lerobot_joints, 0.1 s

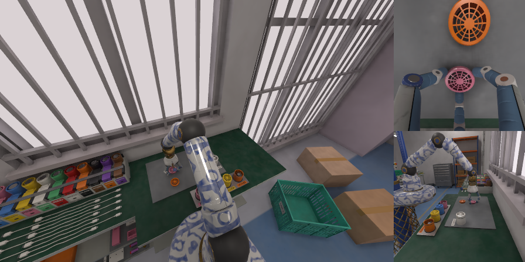R joints 5 51 14 92 -17 39 -42, 567 46 775, 0 0 -100, 51 86 0, 53, tips 0 -33 147, 30 18 147, -30 17 147. Torso joints 514. Base. Camera 18 116 1549, 70 -32 -63, -42 -91 0
{"j1.pos": 4.6, "j2.pos": 51.4, "j3.pos": 13.9, "j4.pos": 91.9, "j5.pos": -17.5, "j6.pos": 39.0, "j7.pos": -41.7, "grip.pos": 37, "thumb_x.pos": 0.0, "thumb_y.pos": -33.0, "thumb_z.pos": 146.9, "index_x.pos": 30.1, "index_y.pos": 17.8, "index_z.pos": 146.7, "middle_x.pos": -30.1, "middle_y.pos": 17.4, "middle_z.pos": 146.8, "t1.pos": 514.2, "forward.pos": 0.0, "left.pos": 0.0, "turn_left.pos": 0.0}

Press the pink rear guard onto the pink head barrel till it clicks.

{"j1.pos": 4.6, "j2.pos": 51.4, "j3.pos": 13.8, "j4.pos": 91.9, "j5.pos": -17.5, "j6.pos": 38.9, "j7.pos": -41.7, "grip.pos": 25, "thumb_x.pos": 0.0, "thumb_y.pos": -20.5, "thumb_z.pos": 142.6, "index_x.pos": 14.0, "index_y.pos": 8.2, "index_z.pos": 141.2, "middle_x.pos": -13.9, "middle_y.pos": 7.9, "middle_z.pos": 141.0, "t1.pos": 514.2, "forward.pos": 0.1, "left.pos": 0.0, "turn_left.pos": 0.0}
